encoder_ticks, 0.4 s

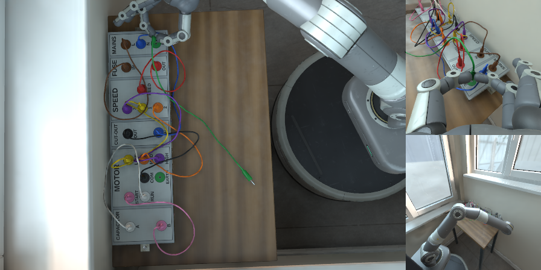R joints 38 38 -32 87 45 104 -67, 567 -413 84, 74 41 -53, 51 -86 5, 4, tips 0 -15 159, 30 93 177, 0 12 161, -30 93 177. Torso joints 506. Base. Camera 614 12 1373, -4 -11 -99, -90 43 -1
2482,2478,1685,3039,2558,3227,1285,4,0,-15,159,30,93,177,0,12,161,-30,93,177,506,0,0,2048

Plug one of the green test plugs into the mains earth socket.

2483,2483,1685,3038,2557,3225,1287,0,0,-5,153,30,93,177,0,-3,152,-30,93,177,506,0,0,2048
